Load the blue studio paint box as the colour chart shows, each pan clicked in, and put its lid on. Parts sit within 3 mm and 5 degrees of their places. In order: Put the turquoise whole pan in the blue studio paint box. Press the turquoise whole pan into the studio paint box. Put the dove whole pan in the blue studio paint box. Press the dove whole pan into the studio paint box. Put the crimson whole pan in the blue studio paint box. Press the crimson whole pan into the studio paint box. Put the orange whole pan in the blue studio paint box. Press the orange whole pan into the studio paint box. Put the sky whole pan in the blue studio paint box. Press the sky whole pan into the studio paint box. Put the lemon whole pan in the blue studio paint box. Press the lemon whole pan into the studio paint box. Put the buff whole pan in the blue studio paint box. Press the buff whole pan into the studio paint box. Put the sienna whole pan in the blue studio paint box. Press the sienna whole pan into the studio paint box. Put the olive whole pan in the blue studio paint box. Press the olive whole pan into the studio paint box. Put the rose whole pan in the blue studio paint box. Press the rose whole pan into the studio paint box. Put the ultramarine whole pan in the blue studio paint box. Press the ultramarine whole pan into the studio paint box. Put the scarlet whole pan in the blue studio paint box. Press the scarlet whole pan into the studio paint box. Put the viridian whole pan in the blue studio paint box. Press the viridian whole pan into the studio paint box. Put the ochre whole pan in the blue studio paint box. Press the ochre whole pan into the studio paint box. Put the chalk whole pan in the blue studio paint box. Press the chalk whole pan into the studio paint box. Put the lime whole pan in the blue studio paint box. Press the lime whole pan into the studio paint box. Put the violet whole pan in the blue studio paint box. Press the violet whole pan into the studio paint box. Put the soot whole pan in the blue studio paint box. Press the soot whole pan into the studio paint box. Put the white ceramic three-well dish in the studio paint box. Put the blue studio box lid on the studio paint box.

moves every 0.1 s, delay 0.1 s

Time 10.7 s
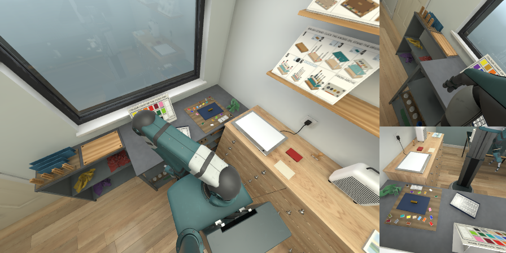C554 R470725311500600500417500556096t515488623i521606624m504606625e460594321

hold
Rm500498500
Ri498500500m500481499
Ri496500500m500456485
Ri495500500m501444462
Ri496500500m502457456
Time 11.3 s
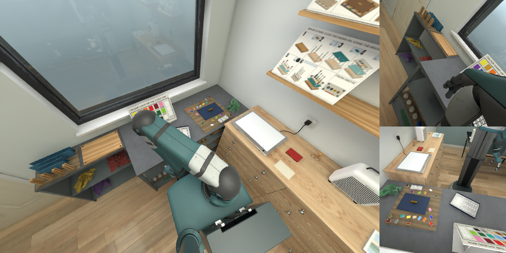C554 R470725311500600500417500556087t515488623i519605624m504575619e460594321

Rm502480467
hold
Rm501498493
Rt500501501i500498501m500500495
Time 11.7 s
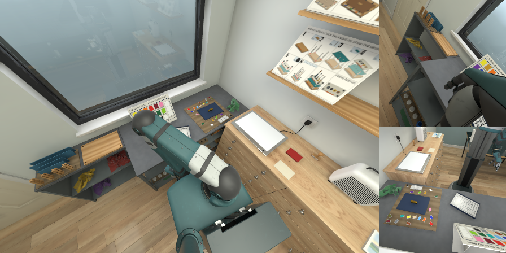C554 R470725311500600500417500556071t515488623i516605624m506544579e460594321

R502500509500503500500t500511501i500483501
R505501523500509500500t500512501i500484501
R509503541500515500500t500513501i500487500
R513504555500519500500t500509501i500489500
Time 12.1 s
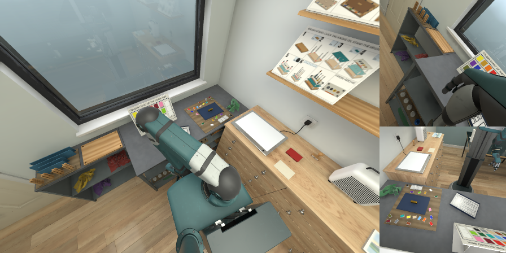C554 R471725317500600500422500562055t515496624i516590625m506544574e463594325

R519504563500521500500i500487500
R523503566500521500500t500503498i500488500
R527503566501521500500t500507499i500495500
R531503565500520500500t500510500i500497500
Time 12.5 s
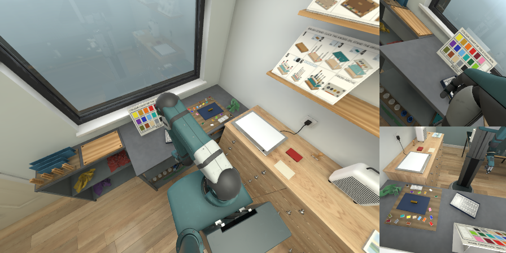C554 R479727344499600500446500584039t515506625i516576625m506544574e484590343

R535503563500518499500t500511500
R538502561501517499500t499500500
R541502558501517499500t500507499i500490498m500500498
R544503556501516500500t500504500i499500500m500499500
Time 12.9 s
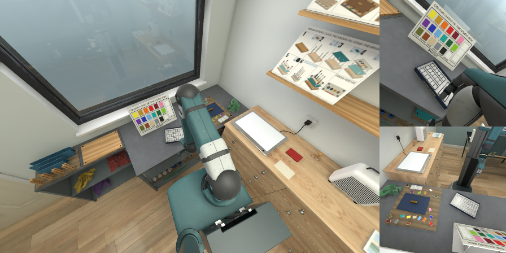C554 R491728366500600500465500594031t515513625i516575625m506544574e498588350

R547503555500515500500m500500501
R548503552500514499500t500504499i500499500m500500501
R543502545500512500500t500501500i500502500
R536501535501509500500
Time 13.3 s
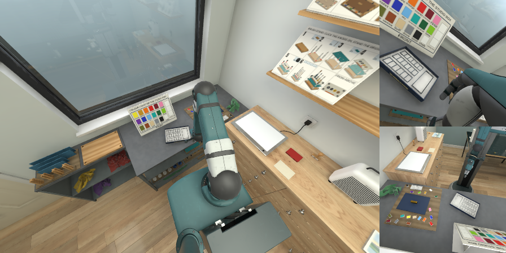C554 R509729388500600499486501599024t515519624i515572625m506543574e515588355

R524500523501506500500
hold
hold
hold
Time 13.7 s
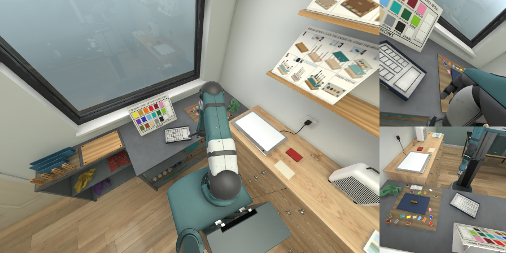C554 R516729395500600500493500600025t515519624i515575625m506543574e523589356

R501500500
hold
hold
hold
hold
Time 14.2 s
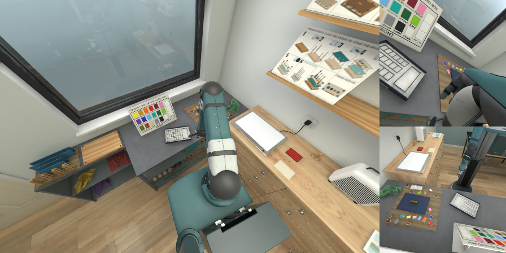C554 R517730395500600500493500600025t515519624i515575625m506543574e523589357

hold
R500499500e500500497
Re501500495
hold
hold
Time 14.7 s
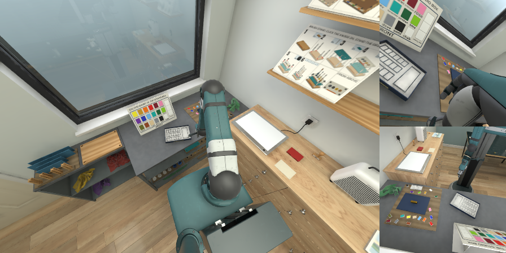C554 R517726395500600500493500600025t515519624i515575625m506543574e523586356

Re500500495
Re500501494
Re500501494
Re500501494
Re500501494
Re500501494
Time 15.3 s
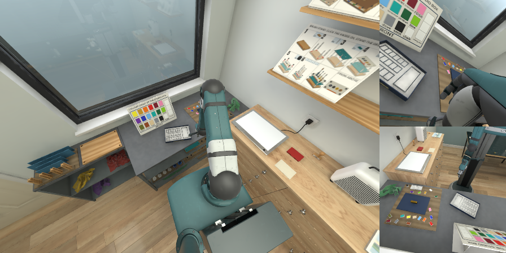C554 R517726395500600500493500600025t515519624i515575625m506543574e523586355

Re500501494
Re500501494
Re500501494
Re500501494
Re500501494
Re500501494
Re500501494
Re500501494
Re500501494
Re500501494
Re500501494
Re500501494
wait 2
B500500499
B500500493
B500500483
B500500470
R501500500 B500500458
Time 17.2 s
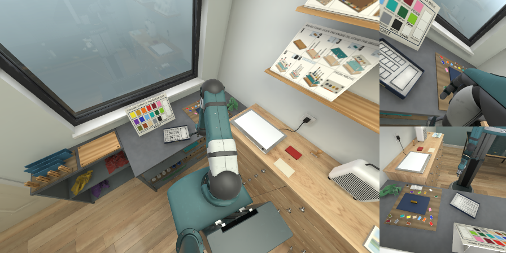C554 R517726395500600500493500600025t515519624i515575625m506543574e523586355

B500500447
R501500500 B500500438
B500500431
R501500500 B500500424
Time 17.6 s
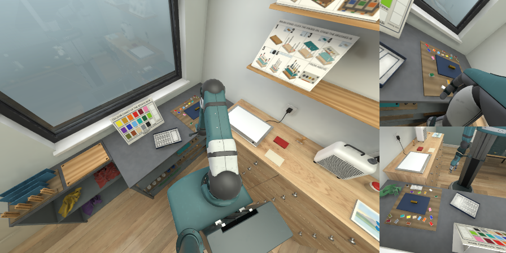C554 R517726395500600500493500600025t515519624i515575625m506543574e521586355

B500500420
R501500500500500500500 B500500417
B500500417
B500500418
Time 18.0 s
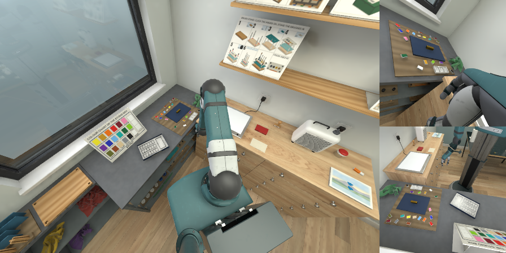C554 R517726395500600500493500600025t515519624i515575625m506543574e521586355

B500500421
B500500426
B500500432
B500500441
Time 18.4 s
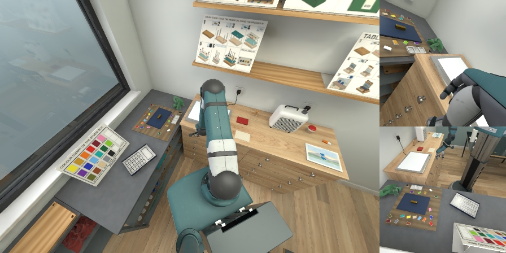C554 R517726395500600500493500600025t515519624i515575625m506543574e521586355

B500500450
R499500500 B500500461
B500500473
B500500485
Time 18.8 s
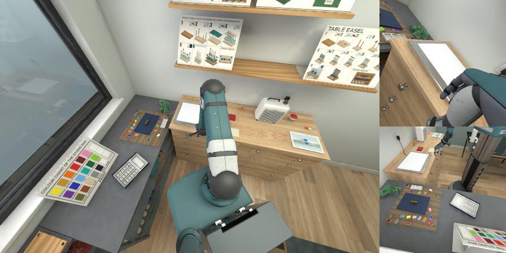C554 R517726395500600500493500600025t515519624i515575625m506543574e522586355

R499500500 B503500496
B511500503
B523500508
B535500510
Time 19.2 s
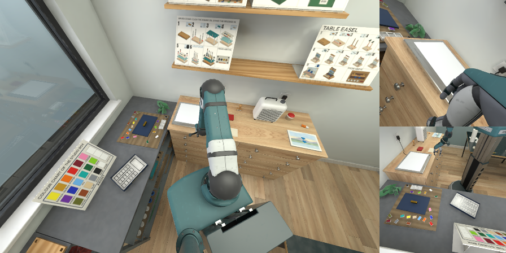C554 R516726396500600500493500600025t515519624i515575625m506543574e523586356

B547501513
B556501516
R500500500 B563501517
B567501517
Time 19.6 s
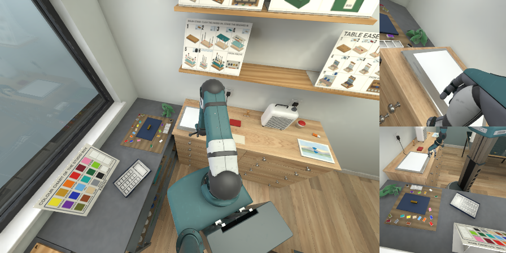C554 R517726396500600500493500600025t515519624i515575625m506543574e525586353

B569501519
B568501519
B565501518
B560501516
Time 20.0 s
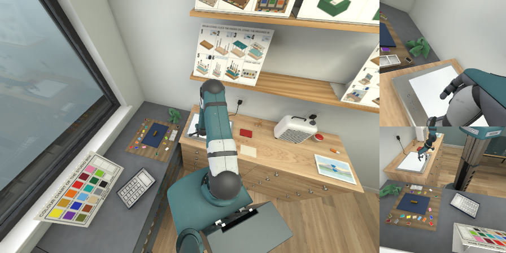C554 R517726395500600500493500600025t515519624i515575625m506543574e525586352

B553501514
B544501511
B532500508
B519500504
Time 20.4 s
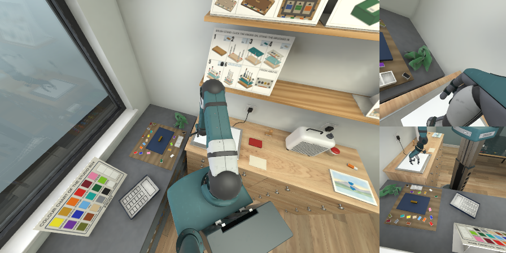C554 R517726395500600500493500600025t515519624i515575625m506543574e525586353

hold
hold
R500499499
hold
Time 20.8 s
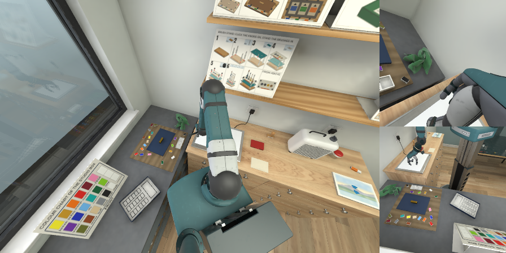C554 R517726396500600500493500600025t515519624i515575625m506543574e523586356

hold
hold
hold
R487491503500499502500t500501500
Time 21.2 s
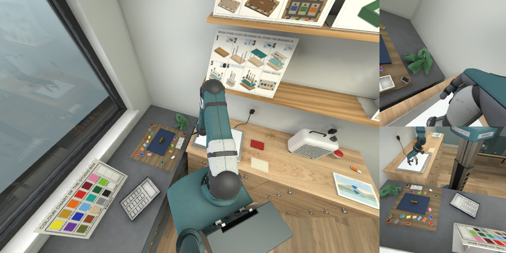C554 R517726395500600500493500600025t515519624i515575625m506543574e523586355

R471482507500499504500t500506499i500495499m500500499
R456473510499499506500t500502500i500498500m500500501
R448467511499499507500t500505500i500495500m500500499
R444464512499499508500t500499501i500502501m500500501
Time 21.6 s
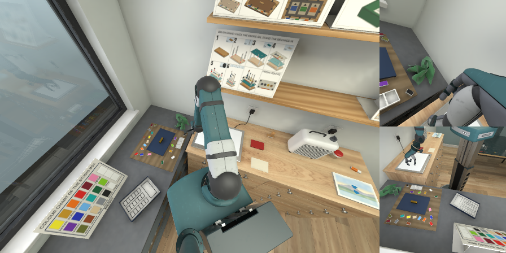C554 R504718398494600499492500600021t515522624i515572625m506543574e518581352

R442464512499499508500t500499500i500501500
R441464512499499508500i500501500
R441464512500500509500
R442464512500501509500
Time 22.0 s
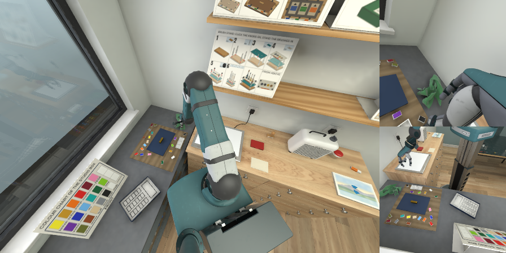C554 R478701404481598498491500600022t515521624i515573625m506543575e506570343

R442464512499501509500
R442464512499501509500
R441464512499502510500
R442465512499502510500
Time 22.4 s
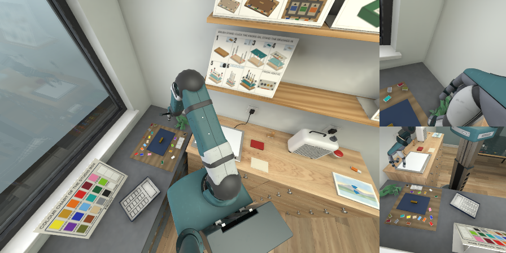C554 R454687409469595498493500600022t515521624i515573625m506543575e498566337

R442464512500502510500
R443464512500503511500
R443465511500504512500
R443466511500504513500
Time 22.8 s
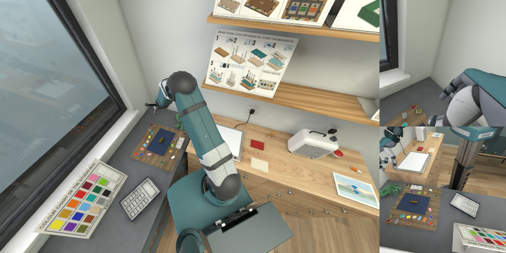C554 R431672415455589498497500600022t515521624i515573625m506543575e492565333

R445467511500504513500
R453471509500503511500
R464477507500503509500
R479487504501502506500
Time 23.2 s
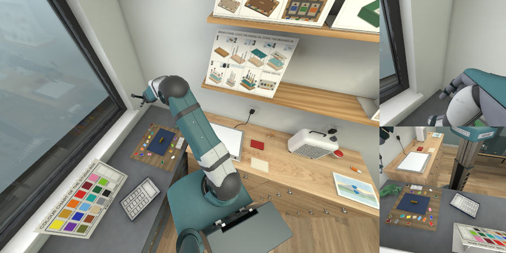C554 R411660419442581500502501600022t515521624i515573625m506543575e487568332

R492495501501501503500
hold
hold
hold
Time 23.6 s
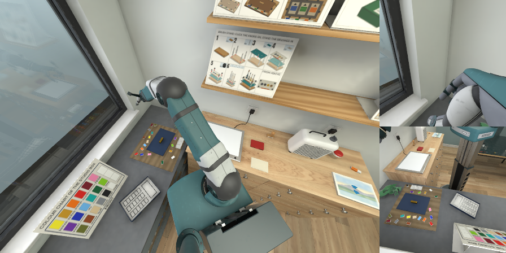C554 R409658419440580501502500600022t515521624i515573625m506543575e486569332

R500502500
R501505500e500505500
R501508500e500509500
R500512500e500513500
R500514501e500515500
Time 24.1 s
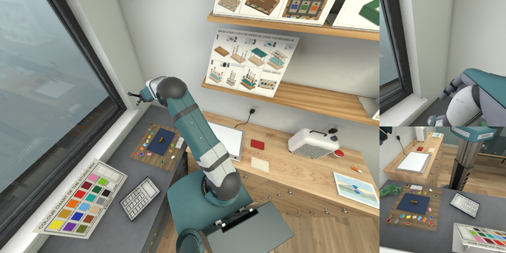C554 R409659419440580501502500600022t515521624i515573625m506543575e486569332

R500519500e500519500
R500522500e500522500
R500525500e499524500
R500527500e499525501
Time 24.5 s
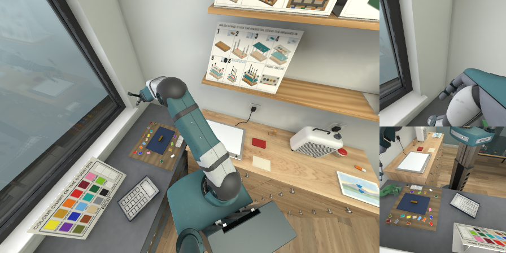C554 R409659419440580501502500600022t515521624i515573625m506543575e486570332

R500527500e499525501
R500526500e499524501
R500521500e500521500
R501520500e500520500
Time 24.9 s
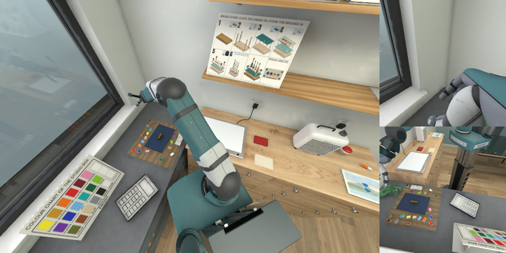C554 R409661419440580501502500600022t515521624i515573625m506543575e486571332

R501519500e501520499
R500522500e500522500
R500522500e500522500
R500521500e500521500
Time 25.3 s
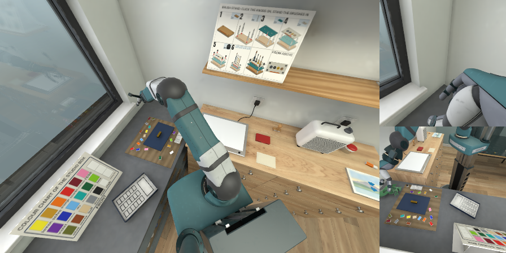C554 R409661419440580501502500600022t515521624i515573625m506543575e486571332

R500519500e500520499
R500521500e500521500
R500520500e500521500
R500522500e500521500
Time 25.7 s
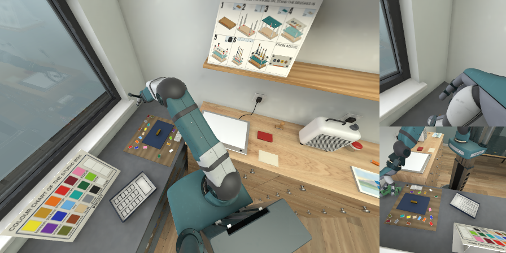C554 R409660419440580501502500600022t515521624i515573625m506543575e486570332

R500520500e500520499
R500520500e500520500
R500519500e500520500
R500521500e500521500
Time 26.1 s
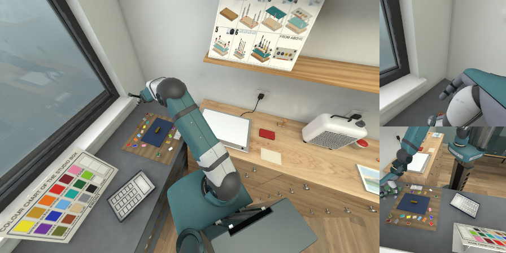C554 R409660419440580501502500600022t515521624i515573625m506543575e486571332

R501521500e500521500
R501521500e500521500
R500520500e500521500
R500520500e500521500
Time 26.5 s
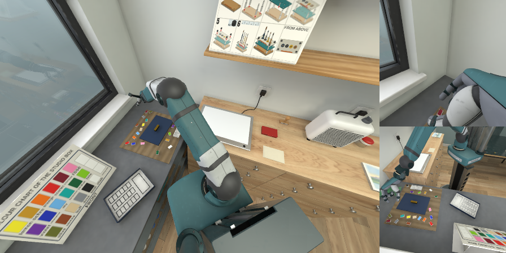C554 R409660419440580501502500600022t515521624i515573625m506543575e486571332

R500522500e500522500
R500522500e500522500
R500523500e500522500
R500521500e500521500
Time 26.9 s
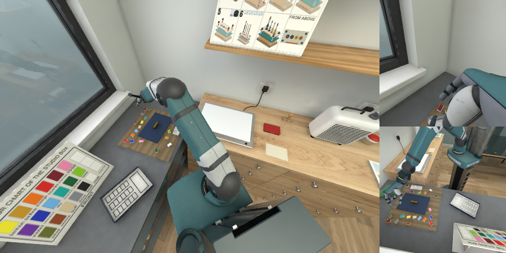C554 R409660419440580501502500600022t515521624i515573625m506543575e486570332

R500520499e500520499
R500520500e500520499
R500521500e500521500
R500522500e500521500
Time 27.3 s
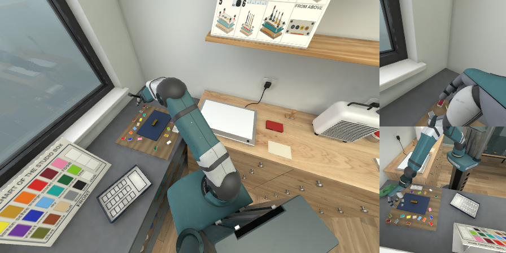C554 R409660419440580501502500600022t515521624i515573625m506543575e486569332

R500520500e500521500
R500521500e500521500
R500520500e500520500
R500520500e500520500
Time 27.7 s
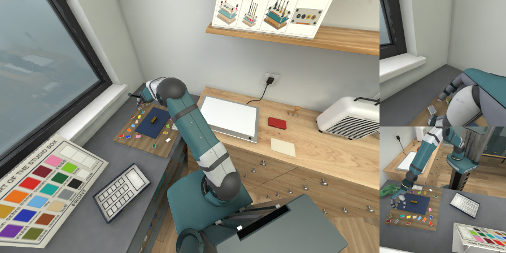C554 R409660419440580501502500600022t515521624i515573625m506543575e486570332

R501520500e500520500
R501520500e500520500
R500519500e500520500
R500518500e500520499
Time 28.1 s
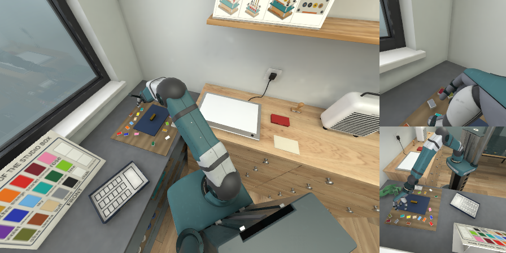C554 R409660419440580501502500600022t515521624i515573625m506543575e486570332

R500517500e501519499
R500514500e501517498
R500510500e501512499
R500507500e500508500
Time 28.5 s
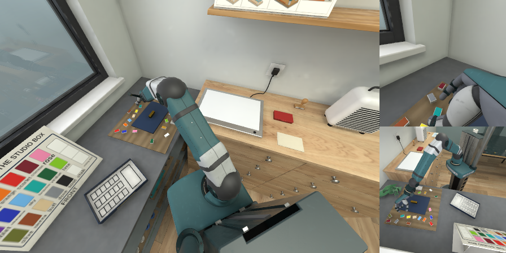C554 R409659419440580501502500600022t515521624i515573625m506543575e486569332

hold
hold
hold
R498510506500498497500t500498500i500502500
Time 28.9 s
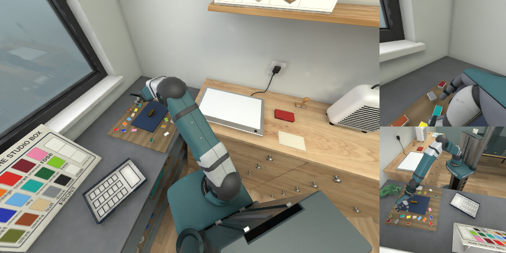C554 R409658419440580501502500600022t515521624i515573625m506543575e486569332

R495519511500497495500
R494525514500497494500
R495522512500497495500
R498517507500498497500
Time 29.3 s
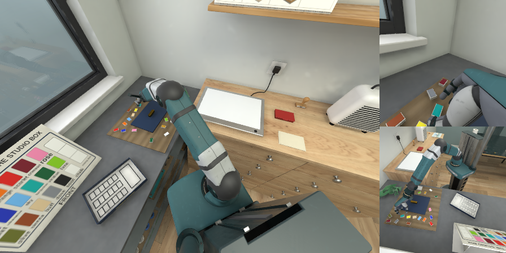C554 R407666423445584499498500600024t515519624i515575625m506543575e484577336

R499514504
R500513502
R500512501500500500500
R501508500
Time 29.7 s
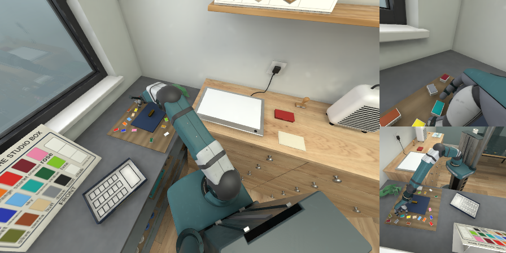C554 R406671425447585498497500600025t515519624i515575625m506543575e482581338

hold
hold
hold
R500502500
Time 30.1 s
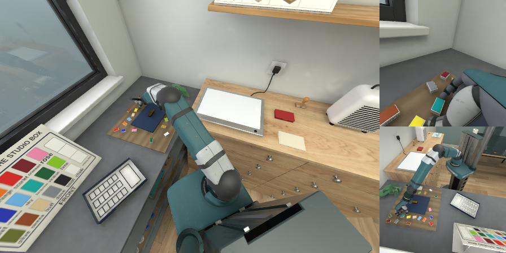C554 R406673425447585498497500600025t515519624i515575625m506543575e482582338

R500503500
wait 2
R500502500
R500503500
R500504500
hold
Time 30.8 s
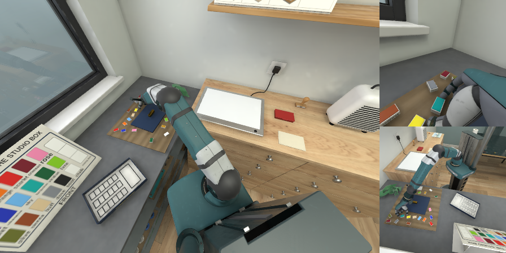C554 R406674425447585498497500600025t515520624i515575625m506543575e482582338

hold
R500502502t500499500
R499501504t500504500i500496500
hold
R500500502i500496500
Rt500504500i500496500
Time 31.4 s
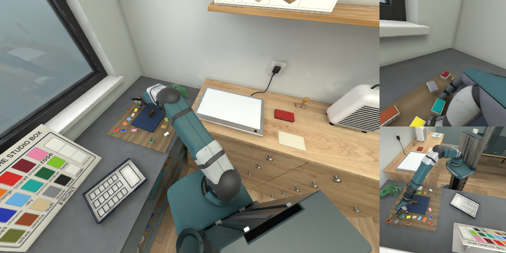C554 R406674426447585498497500600022t515520624i515572625m506543575e482583339

Rt500504500i500496500
Rt500503500i500496500
Rt500504500i500496500
Rt500501500i500499500
